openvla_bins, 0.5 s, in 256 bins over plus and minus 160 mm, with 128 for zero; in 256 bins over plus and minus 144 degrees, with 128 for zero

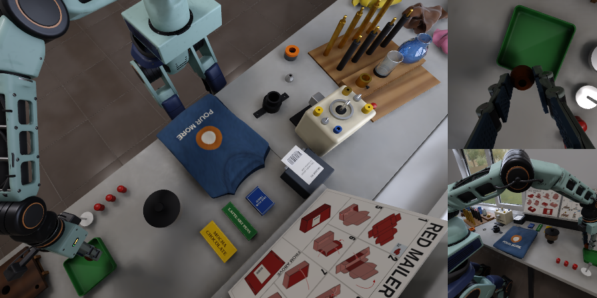R -375 286 602, -3 61 79, -97 -21 12, 33. Base. Camera 759, -4 -36 -93

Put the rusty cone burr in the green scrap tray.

104 145 134 128 129 131 46 128 128 128
